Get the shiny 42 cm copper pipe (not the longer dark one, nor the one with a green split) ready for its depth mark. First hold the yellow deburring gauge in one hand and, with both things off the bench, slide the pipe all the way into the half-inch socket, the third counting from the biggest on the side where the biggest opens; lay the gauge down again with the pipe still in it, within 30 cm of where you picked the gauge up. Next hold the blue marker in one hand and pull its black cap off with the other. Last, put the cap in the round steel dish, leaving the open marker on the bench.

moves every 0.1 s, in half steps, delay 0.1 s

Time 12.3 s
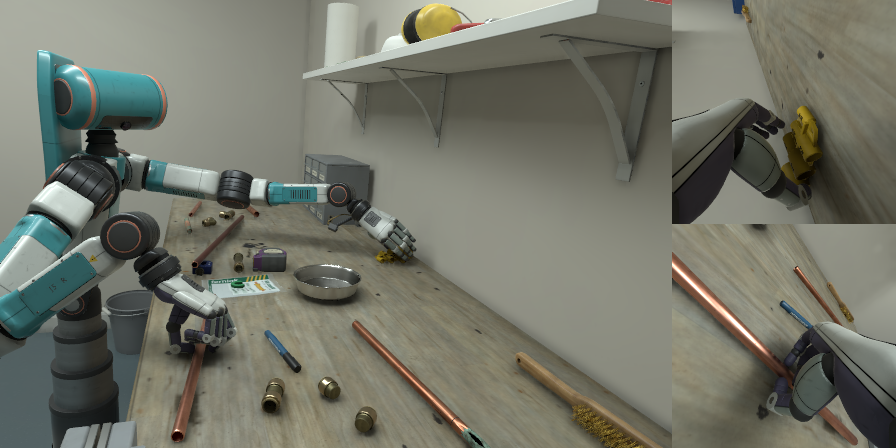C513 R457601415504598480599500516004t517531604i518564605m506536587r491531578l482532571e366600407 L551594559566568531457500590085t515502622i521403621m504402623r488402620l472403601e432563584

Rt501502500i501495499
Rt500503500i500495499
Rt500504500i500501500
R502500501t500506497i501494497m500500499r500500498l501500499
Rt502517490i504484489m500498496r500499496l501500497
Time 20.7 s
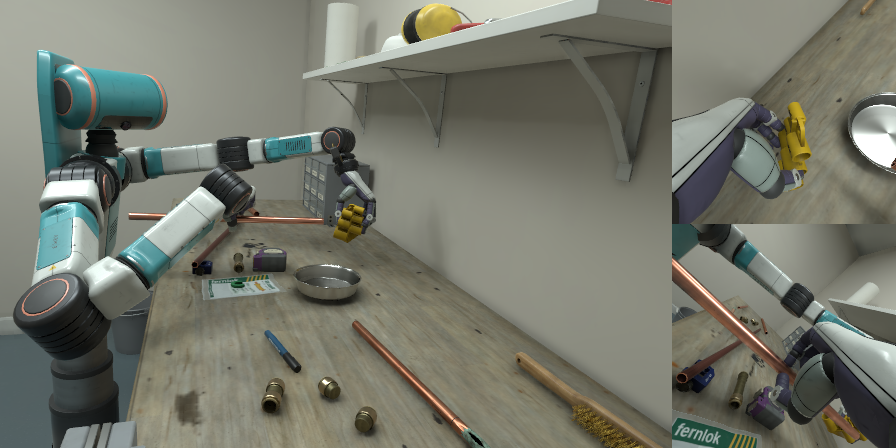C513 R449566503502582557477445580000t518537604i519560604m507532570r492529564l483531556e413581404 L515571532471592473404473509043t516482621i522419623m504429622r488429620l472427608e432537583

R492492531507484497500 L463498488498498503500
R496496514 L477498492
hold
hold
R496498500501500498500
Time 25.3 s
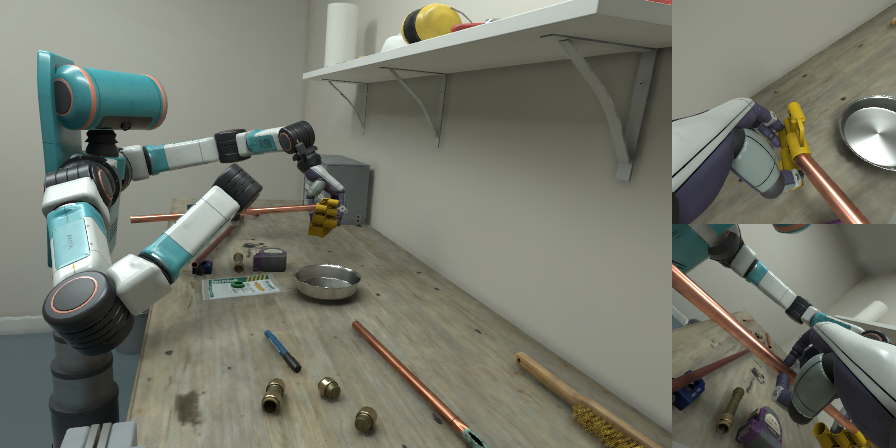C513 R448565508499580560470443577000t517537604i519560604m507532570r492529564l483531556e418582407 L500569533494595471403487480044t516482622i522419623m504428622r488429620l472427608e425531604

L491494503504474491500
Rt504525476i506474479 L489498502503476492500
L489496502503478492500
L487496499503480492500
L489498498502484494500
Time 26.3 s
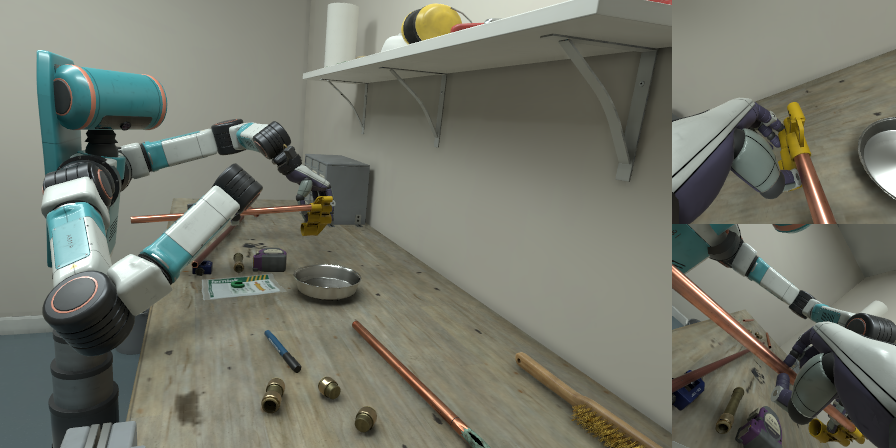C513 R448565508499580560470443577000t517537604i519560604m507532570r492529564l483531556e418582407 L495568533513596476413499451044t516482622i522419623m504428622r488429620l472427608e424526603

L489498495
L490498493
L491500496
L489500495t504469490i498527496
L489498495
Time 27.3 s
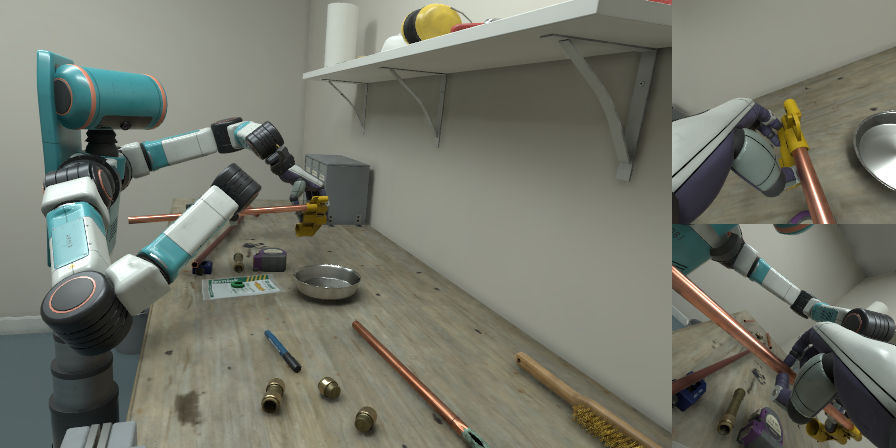C513 R448565507499580560470443576000t518537604i519560604m507532570r492529564l483531556e417582406 L492568532513596476413499451044t518479621i520415622m504427623r488429620l472427608e423525603

Lt500474491i500535494
Li500533495m501502500
Lt500473491i499531496
R500498500 Lt501472491i498527497
Rt502519487i503483489 Lt502468488i498535493m501503499
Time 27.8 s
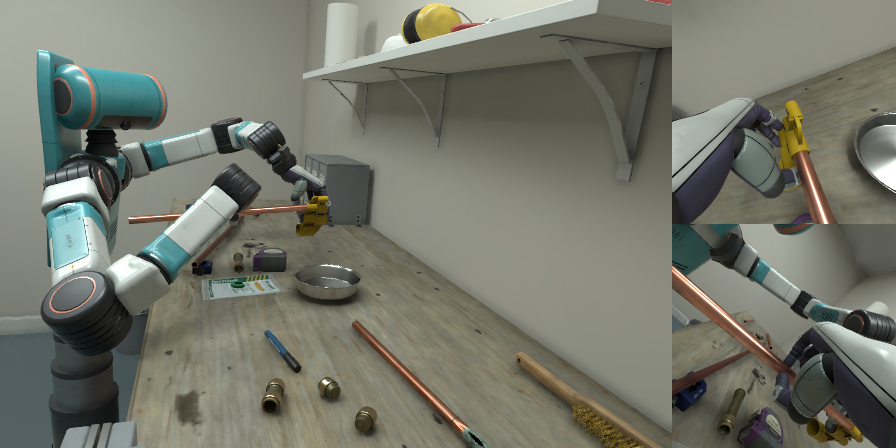C513 R448565507499580560470443576000t518537604i519560604m507532570r492529564l483531556e417582407 L493568532513596476413499451044t517481621i521417623m504428623r488429620l472427608e424525603

Rt500503498i500497499r500500499 L498498496t502467487
Rt500499500i500501500r500500501
Rr499500500 Lt502466487
Rt500499499i500500499r500500499 Li501531494
Rt500497499i500502500m500500503r500500502l500500502
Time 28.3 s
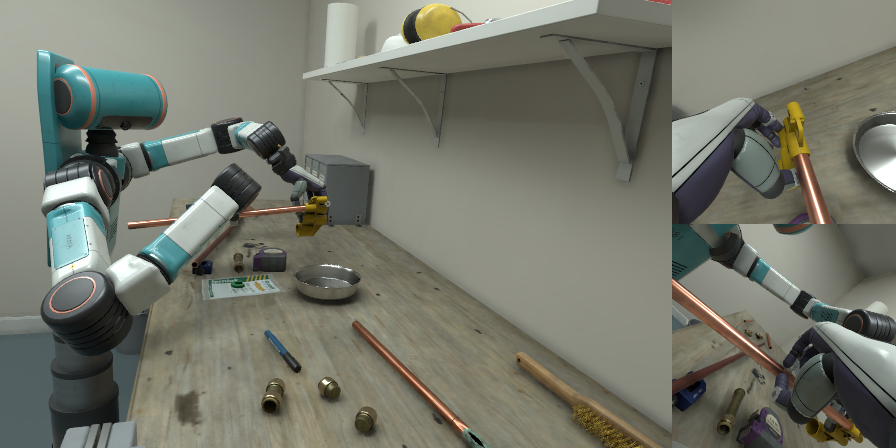C513 R448565507499580560470443576000t518536604i519561604m507532570r492529565l483531557e417582407 L493568531513596476413500451043t514481621i520418622m504429622r488429620l472427608e424525603

Rt500494501i499505501m500502508r500500505 L499498502
Rt499491500i498508501m500502509r499502509l500500509
Rt499490501i498510501m500502509
Rt499491501i499509501m500501504r500502507l499501510
Rt499495500m500501503r500501503 Lt507466487i498532494m500502500
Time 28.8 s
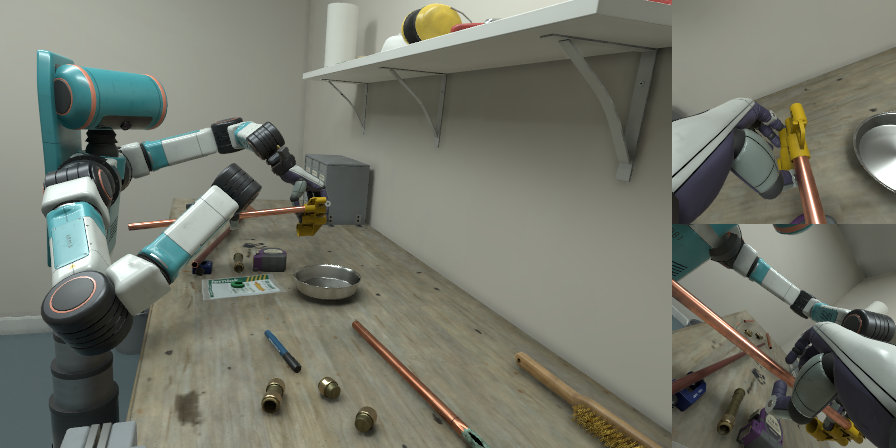C513 R448565507499580560470443577014t517524605i517572605m507534581r491530575l482531565e417582407 L493568531514596476413500451042t513481621i522418622m505429622r488429620l472427608e424525603

Rm499502506r500501503l500501505
hold
R497500501l500501502 Lt508465487
R501498498
R501490491
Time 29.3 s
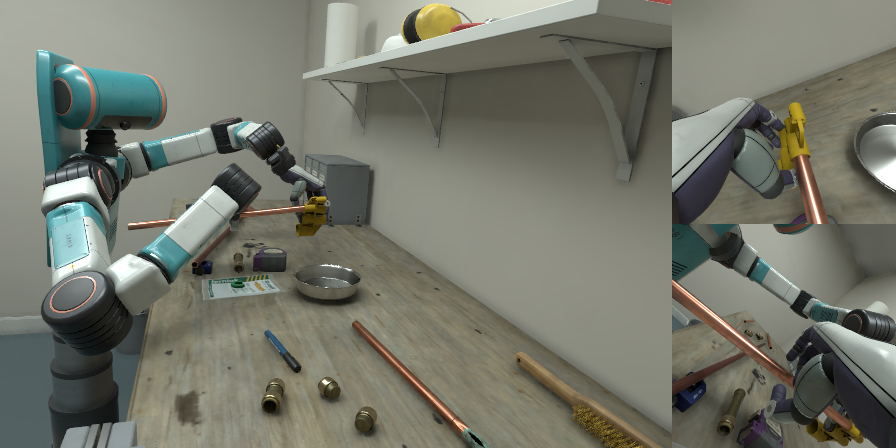C513 R448565507499580560470443576018t516522604i517575606m506536587r491532578l482532570e417582407 L493568531514596476413500451042t515481621i522418623m504429622r488429620l472427608e423525603

R499482487
R498476484
R499472483
R499468483
R498462484 L502498504501502503500
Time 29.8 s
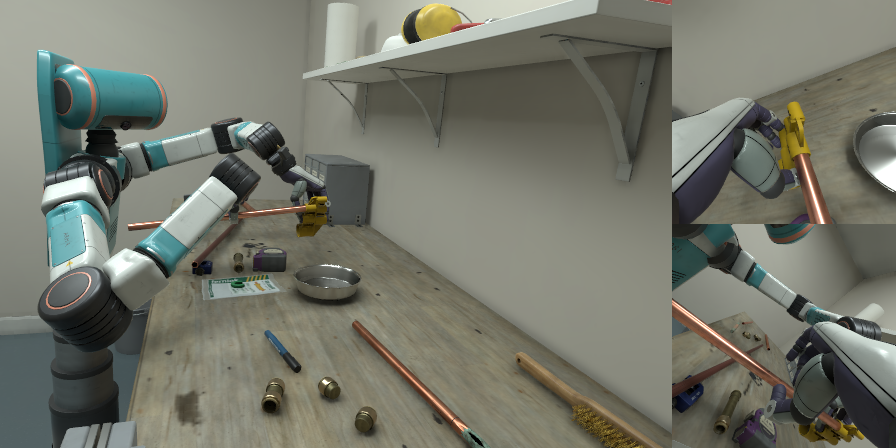C513 R448558503499580560470443577018t516522604i517575606m506536587r491532578l481532570e417579405 L493568531514596476413500451042t516481621i522418623m504429622r488429620l472427608e424525603

R498458489 L513494506507508504500
R500458493 L525492509512514508500
R500464496 L535490513517520511500
R500470500e509476497 L540490516520522513500
R499478502 L542488515521524511500
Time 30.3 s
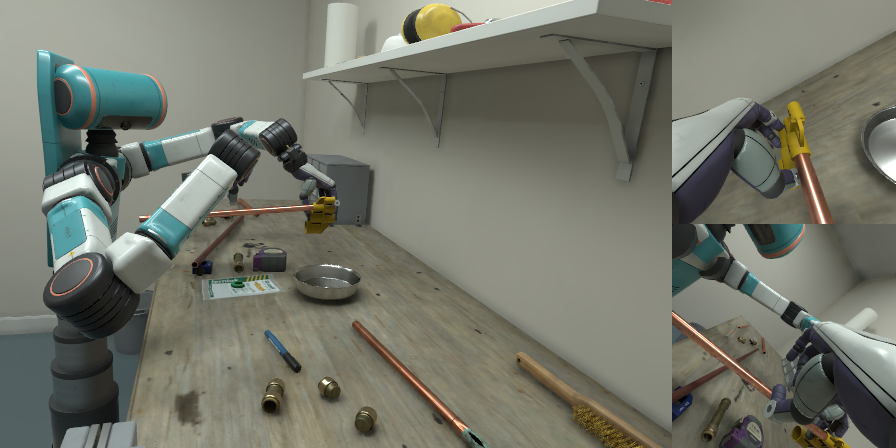C513 R448548501499580559470443577018t516522604i517575606m506536587r491532578l481532570e420573405 L500567535504599488407499464042t516481621i522418623m504429622r488429620l472427608e425525599

R498484499 L542490515521524511500
L544490517524524511500
L543494518525524509500
L541496517523524505500
R497498501 L539500518522526502500
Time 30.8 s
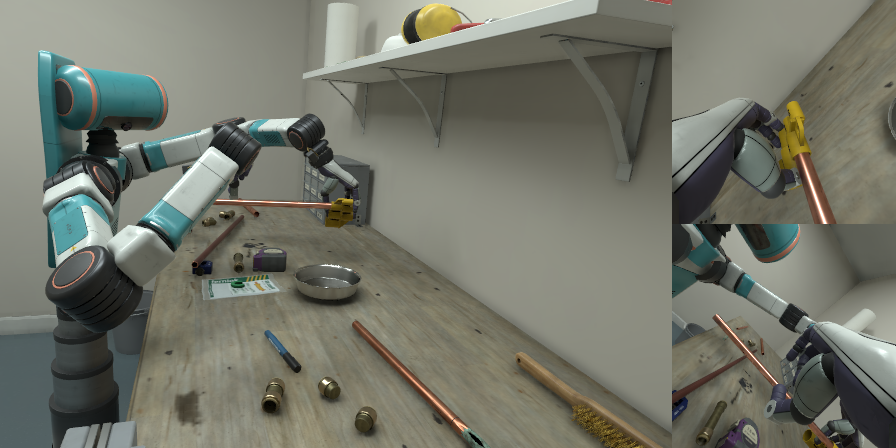C513 R448546501499580559470443577018t516522604i517575606m506536587r491532578l481532570e421571405 L512565540495599510401497486042t517481621i522418623m504430622r488429620l472427608e429525588

L540502519524526499500
R502500501 L542506520525524497500
R500500500 L539508521525524497500e508518477
R497498501 L536506521524526499500e510522478
L538506522524526499500e507520478
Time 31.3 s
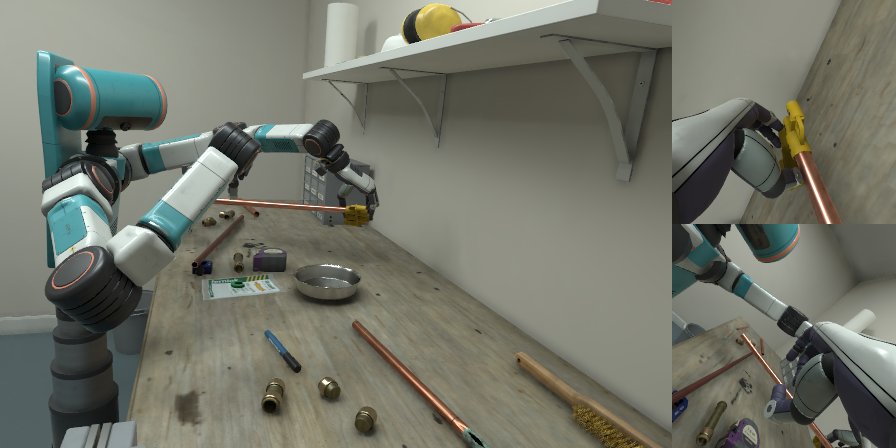C513 R448546501499580559470443576018t516522604i517575606m506536587r491532578l481532570e421571405 L524567546503594534401499510043t518481621i521418622m504430622r488429620l472427608e431529581

L537508519524524496500e503514481
L535514516523524494500
L532516516523526491500
L529520518522526488500t501465487m500499500e502526518
L526524519520524487500e503534525
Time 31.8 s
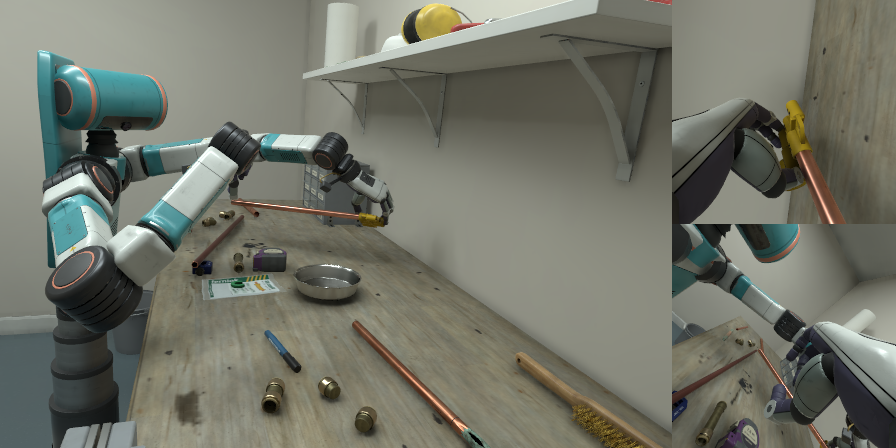C513 R448546501499580560470443576018t516522604i517575606m506536587r491532578l481532570e421571405 L534571552520583551406502534043t519482621i521418622m504430622r488429620l472427608e432534580

L525526516519524486500e500536529
L524528518520526484500e500536533
L524532518520526484500e499530528
L522540517519524486500
L521546516518520488500
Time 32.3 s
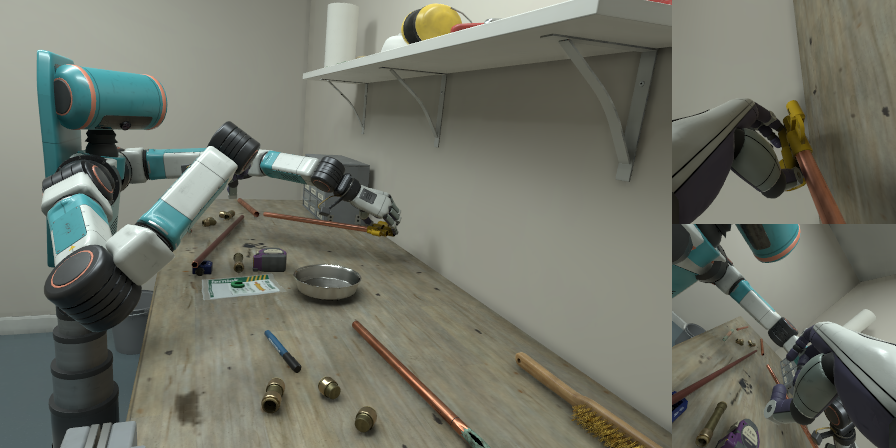C513 R448546501499580560470443576018t516522604i517575606m506536587r491532578l481532570e421571405 L543580557545568558418507556043t519482621i521418622m504429622r488429620l472427608e432544588

L516548513513516491500t500465487m501500500
L507542507508510495500
L502534504
L498532499
L498530499
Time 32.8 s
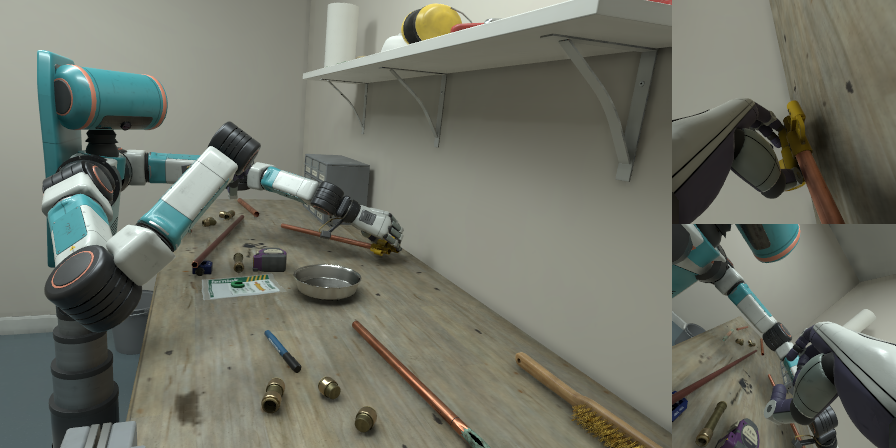C513 R448546501499580560470443577018t516522604i517575606m506536587r491532578l481532570e421571405 L545591559553562558423508563043t518481621i521418622m505429622r488429620l472427608e432551589

L498526499
L497520501
hold
hold
R497498501 L497496501
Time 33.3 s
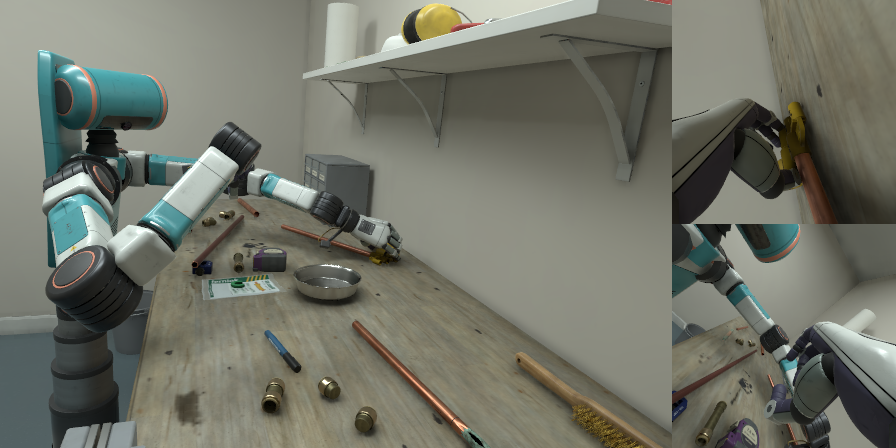C513 R448546501499580560470443576018t516522604i517575606m506536587r491532578l481532570e421571405 L545596559553562558423507563043t515481621i522418623m505429622r488429620l472427608e432554589

L500498500
L501500498
L499498497
R498500499
hold
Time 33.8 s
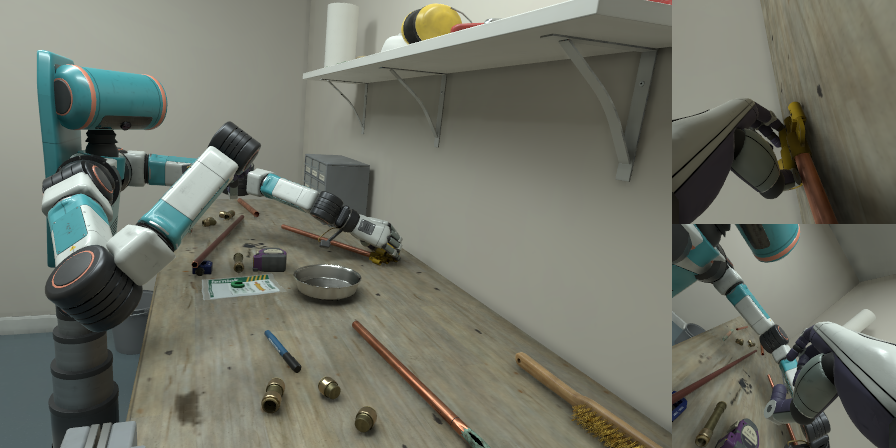C513 R448546501499580560470443577018t516522604i517575606m506536587r491532578l481532570e421571405 L545596559553562558423507563043t515481621i522418623m505429622r488429620l472427608e432554589

Lt502470490i498528496m500501500
L498498503t501487497i499512499
L497500505t500501500i501500500m500499500
L495500504i501500500r500499500l500499500
L496500502t500501500i500499500m500498500r500498500
L496500502t499501500l500498500
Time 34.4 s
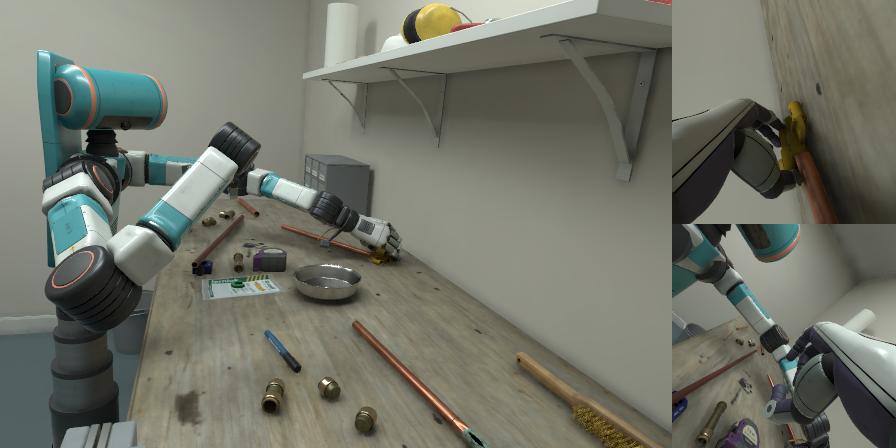C513 R448546501499580560470443576018t516522604i517575606m506536587r491532578l481532570e421571405 L545596560553562558423507563045t516483621i523416622m504428622r488428620l472426608e432554590

Lt499502500i499499500m500497500r500497500l500497500
Lt499507500i499496500m501491500r500493500l500492499
L498498499t499511500i499493500m500485500r500487500l500491498
L494484494t499511500i499490499m500480500r500486500l501491498
L489466488t500509501i500491499m500483500r500486500l501491497e498474506
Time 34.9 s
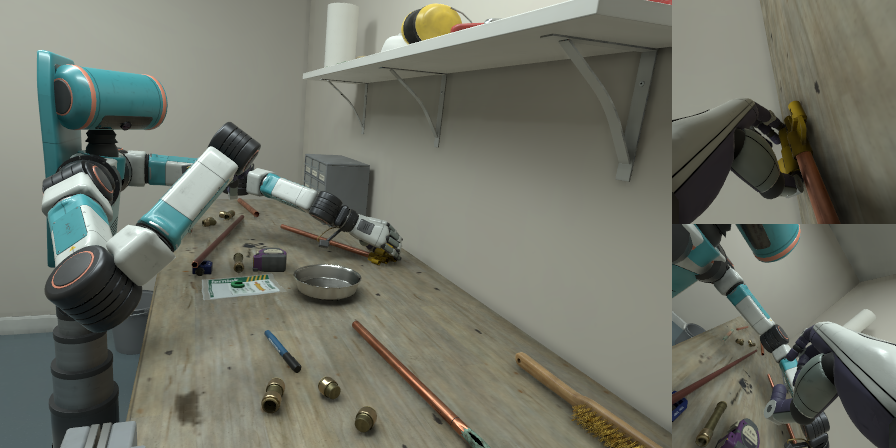C513 R448546501499580560470443576018t516522604i517575606m506536587r491532578l481532570e421571405 L544596560553562558423507563063t515491621i521410622m505417622r488418620l472418606e432553591

L483450482t500508500i500492498m500489500r500488500l500491497e497464508
L478440479t500509500i500492498m500493500r500489500l500491497
L481446481i500495499l499492496
L488460490t500504500i500499499l499494497
L493476496i500501500
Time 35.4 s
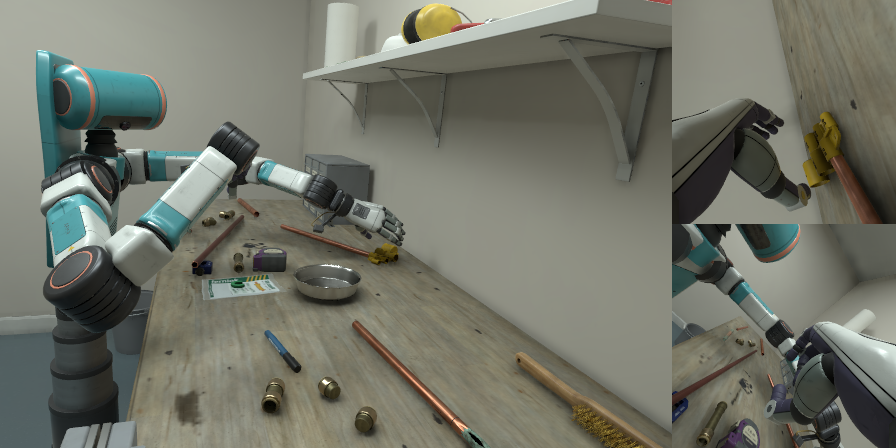C513 R448546501499580560470443576018t516522604i517575606m506536587r491532578l481532570e421571405 L540583555553562558423507563089t515503622i521398620m504401623r488401620l472405602e431545592

R498498499 Li500502500
L498498499i500502501
hold
L499498497
hold
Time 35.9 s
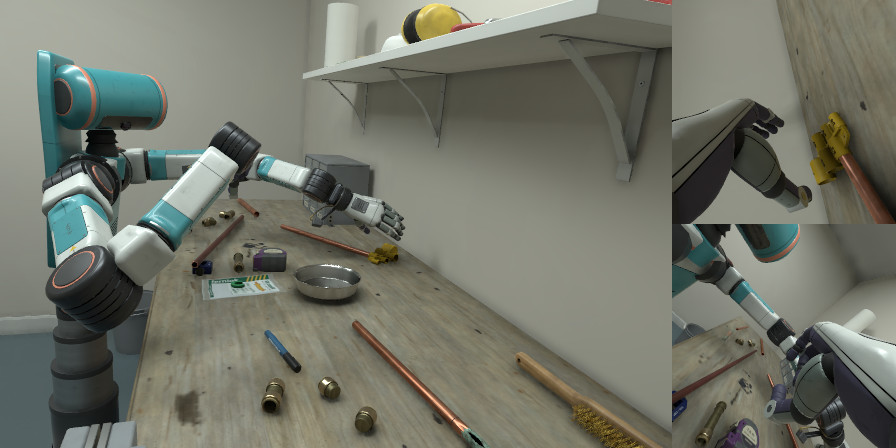C513 R448546501499580560470443576018t516522604i517575606m506536587r491532578l481532570e421571405 L539581554553562558423507563088t515504622i521401620m504401623r488401620l472402601e431544592

R498496499 L498496499
R497486501e514516519 L498484499e498512503
R497470501e525520535 L498466499501500498500e496520500
R498456499e524506537 L499454502e494512494
R497448498e522488533 L499448502e493500488
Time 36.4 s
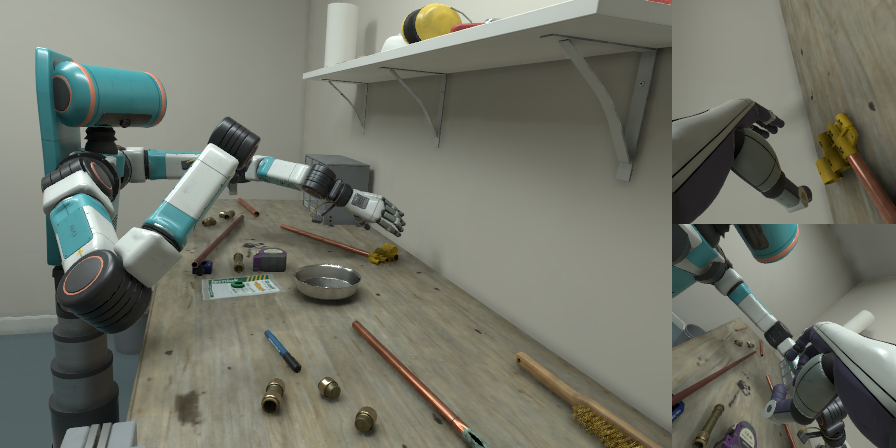C513 R448541501499580560470443576018t516522604i517575606m506536587r491532578l481532570e425573411 L539575554553562558423507563088t515504622i521401621m504401623r488401620l472402601e431547592

R497452501e514480526 L497452501e493492488
R499460502e507476519 L500460500e493486488
R500464500e505476518 L500464500e494486487
R500462500e505476518 L499464497e494486487
R500464500e504476517 L500464500e494484487
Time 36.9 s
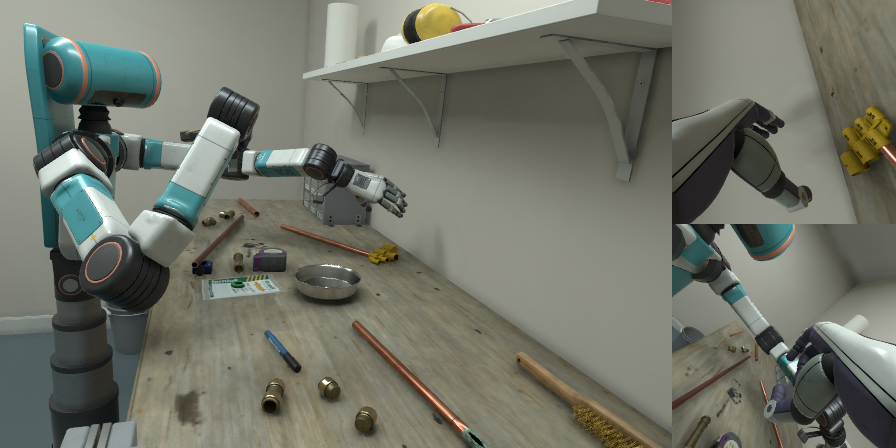C513 R447529501499580560470443576018t516522604i517575606m506536587r491532578l481532570e428567416 L539563554553562558423507563088t515504622i521401621m504401623r488401620l472402601e429543588

R500464500e504476517 L499466502e494488484
R500470500e499480516 L500472500e493492481
R500484500e497492515 L500486500500500500500e495504482
Re501502510 L497498501e497510491
R502502501 Le499508497
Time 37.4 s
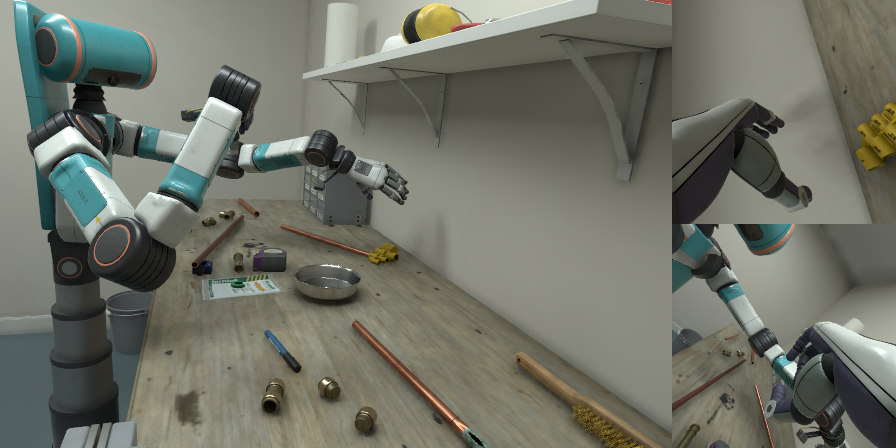C513 R447522501499580560470443576018t516522604i517575606m506536587r491532578l481532570e428563420 L539557555553562558423507563088t515504622i521401621m504401623r488401620l472402601e427542584

L502498497
hold
L498494499
Lm500502500
R500498500 Lt500502500i498498499m499516500r500507501l500503501
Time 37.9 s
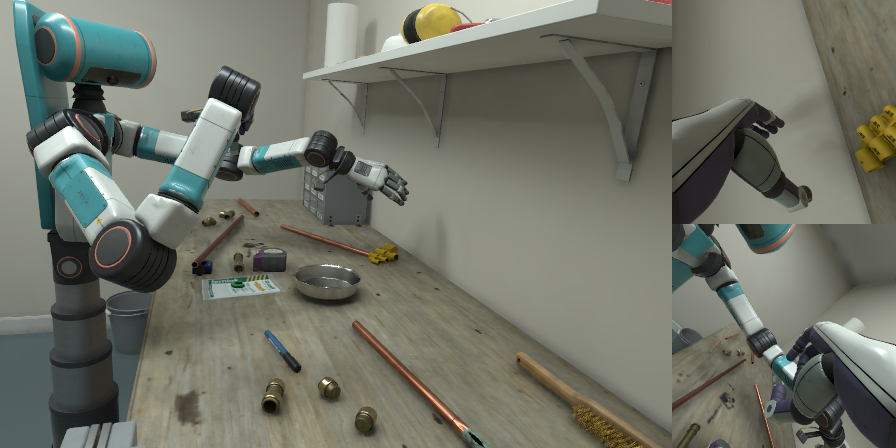C513 R448522501499580560470443577018t516522604i517575606m506536587r491532578l481532570e429564420 L540557554553562558423507563088t515504622i521401621m504401623r488401620l472402601e427542583

L498498503t500504500i496497498m500541490r500537496l502521505
Lt500505500i495496498m501551477r502556479l505545499
Lt500504500m502545466r503557462l509557479
L498498499m502525474r505535461l509545466
Li499499500l506521473
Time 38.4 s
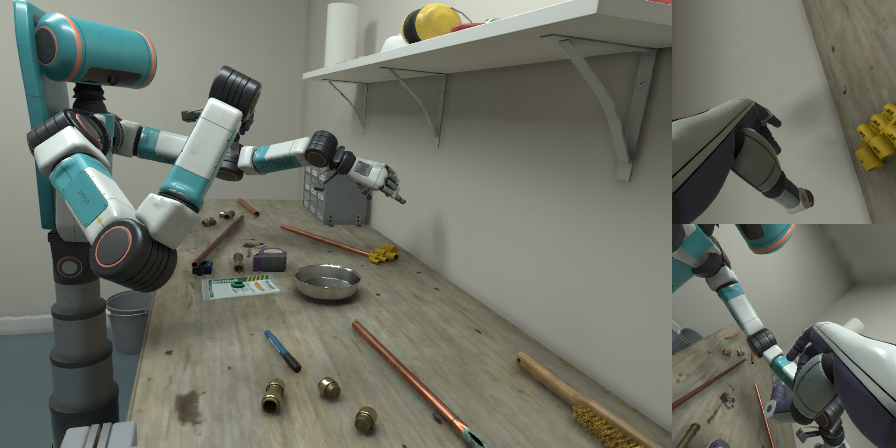C513 R448522501499580559470443577018t516522604i517575606m506536587r491532578l481532570e429563420 L540557555553562558423507563067t515509622i516397619m505457597r490461595l477454595e427542584

Lt500501500m501504494l503506487
Rt501501500i500499500 Lt500499500m500502497l502502494
R505506489499504502500t501504500i500495500 Lt500495500i500504501
R513518473495512504500t501505500 Lt500492500i500507502
R522530452491520506500i500494500 Lt500490500i500509503
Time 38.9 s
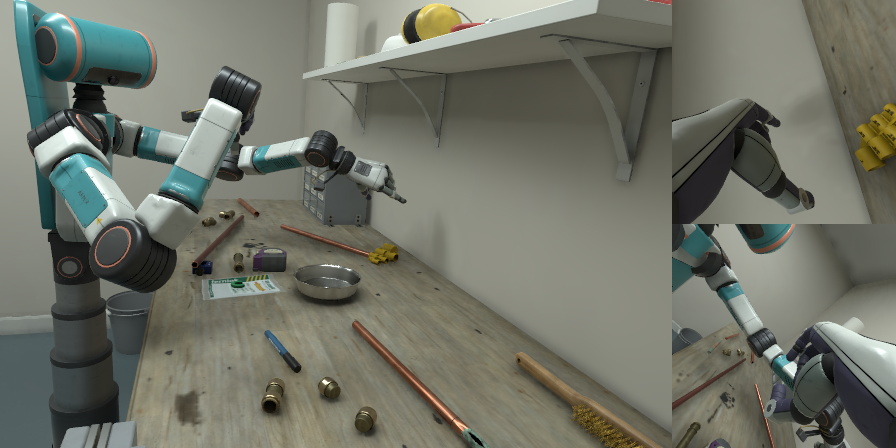C513 R449524500500581559473443578015t517524604i517572606m506536587r491532578l481532570e426564418 L540557555553562558423507563061t515507622i516399619m506464587r492469578l481468572e427542584

R527540436488526507500 Lt500490499i499508502
R534546429487530509500t499498499i500498499 L498498499t500489493i499508500
R537548428486530510500t500505497i501492496m500499498r500499497l501500498 L501500503t500488488i500509493
R537550428486530510500t500499500i500500499m500501500r500499500l501500500 L501500503t500490487i500510488
R538548427486532510500t500502499i500497499m500501500 Lt501491490i501511485
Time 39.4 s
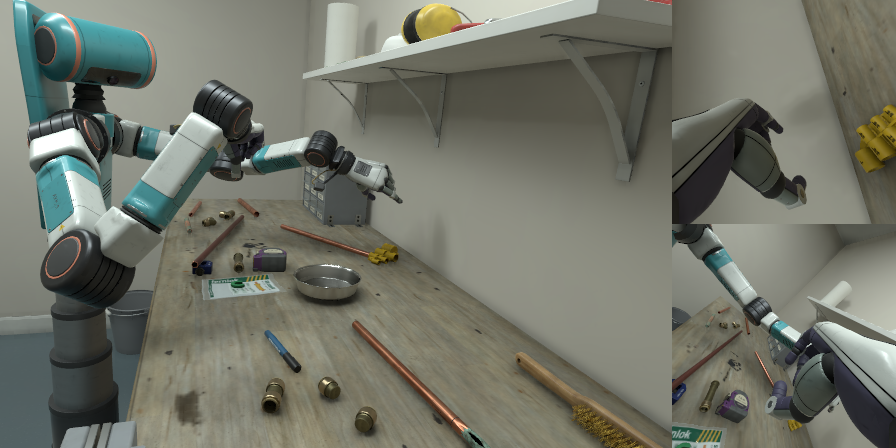C513 R458536481507587549499451587007t517528603i518565604m506536586r491531577l482532569e412568410 L539557554553562558423507563036t515489614i515413619m506464587r492469578l482468571e427542584

R538548427486532510500t500499501i499503502r500500501 Lt502491493i502511489
R538548427486530510500m500500501 Lt502490495i502511494
R536550426485530509500 Lt501493498i501504499
R535550427485532509500i500501500 Lt500492498i501507498m500501498r500501498l501500498
R535548427486532510500 Lt500499500i500502500m500500499r499500500l501499500
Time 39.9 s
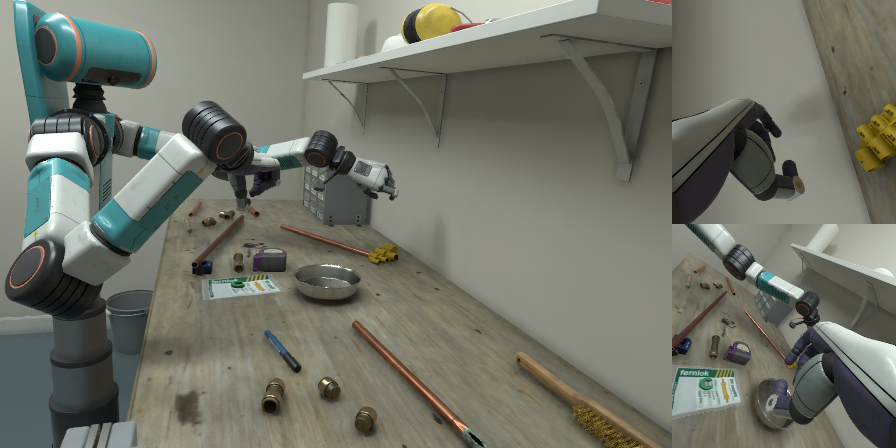C513 R469550460511593535530463588009t517528604i518567605m506536587r492531578l482532570e403571407 L539557554553562558423507563017t517477605i517426606m506464587r492469578l482468571e427542584

R538548427486532510500 L500498500t500499500m500499500
R538548427485530509500 Lt500494498i501509497m500500499r500500498l501500499
R538548427485530509500 Lt500501500i500502500m500500501r500500499l501500500
R539548428487532509500 Lt500498499i500504499
R539550428487532509500 Lt500502501i499497502r500500501l500500501
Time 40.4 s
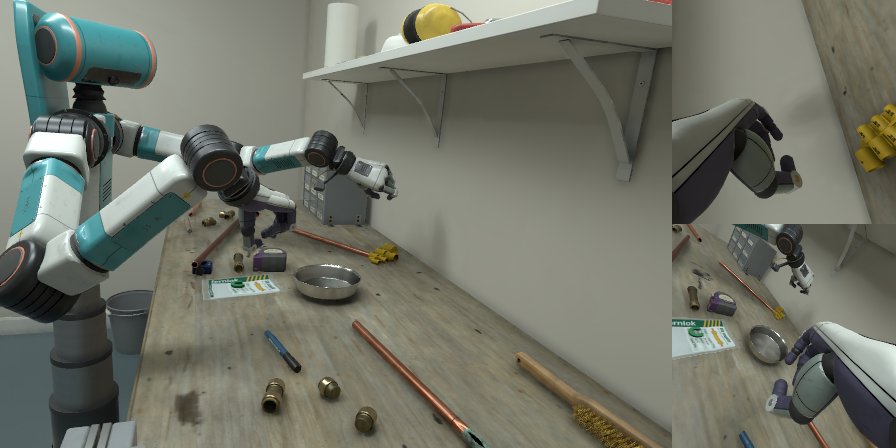C513 R479564438509598520558478578009t517528604i518568605m506536587r492531578l482532570e398570405 L540557554553562558423507563009t517472603i518433604m506464586r491469577l482468570e427542584

R538550427485532509500
R538548427485532509500
R538548430486530510500 Lt500501500i500499500
R538552430487530509500
R532556440488526507500
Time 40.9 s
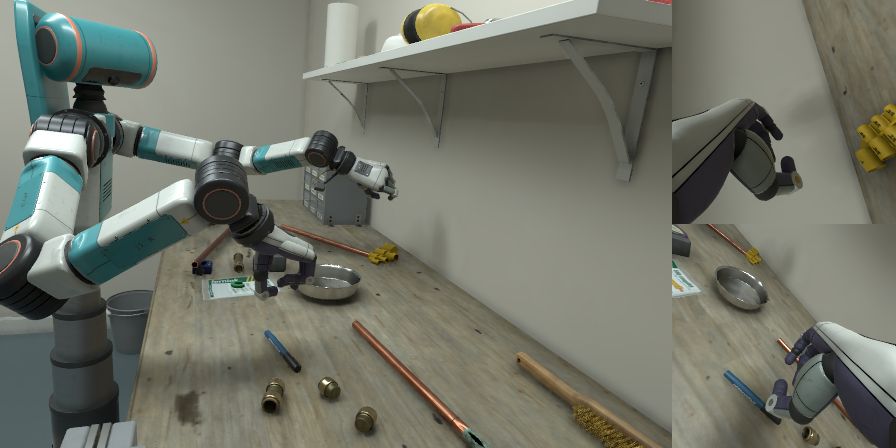C513 R490579418503600506580494559009t517528604i518568605m506536587r492531578l482532570e398567403 L540557555553562558423507563011t517474604i517431605m506464587r491469578l481468570e427542584

R524562459492518505500
R515560476494510501500 L501500498
R504550491497504501500
R498530499
hold
